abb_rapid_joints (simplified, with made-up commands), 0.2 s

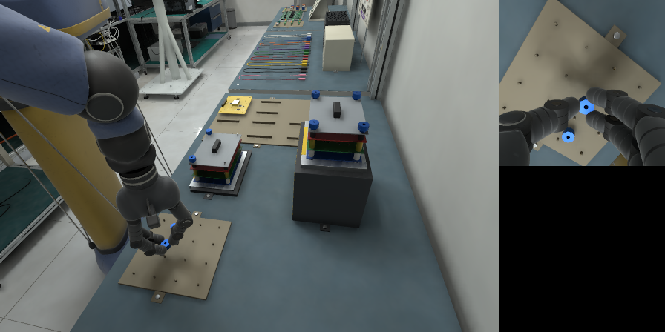R joints 66 91 -106 114 -53 -15 -87, 392 -648 56, -1 1 -100, -97 -26 1, 6, tips 0 -14 176, 15 14 178, -15 16 178. Torso joints 894. Base. Camera 570 -1029 538, 3 78 -62, 99 -10 -7
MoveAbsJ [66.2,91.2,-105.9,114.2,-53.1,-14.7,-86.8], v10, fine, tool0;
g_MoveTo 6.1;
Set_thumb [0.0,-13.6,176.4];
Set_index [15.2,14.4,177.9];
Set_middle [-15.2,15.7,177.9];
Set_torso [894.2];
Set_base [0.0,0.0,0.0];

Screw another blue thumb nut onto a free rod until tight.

MoveAbsJ [67.8,92.9,-102.5,117.1,-58.5,-13.9,-88.1], v200, fine, tool0;
g_MoveTo 0.0;
Set_thumb [0.0,-6.8,173.6];
Set_index [15.2,9.4,176.5];
Set_middle [-15.2,8.7,175.9];
